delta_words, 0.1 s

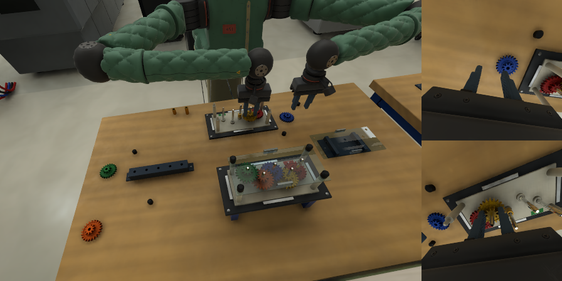R 129 530 543, -1 100 0, -100 -1 -2, 27. L 329 528 569, 0 100 0, -100 0 -9, 41. Camera 587, -4 79 61, 100 5 0

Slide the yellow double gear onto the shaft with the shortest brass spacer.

R down 4 tipaway 0 close 26 L right 0
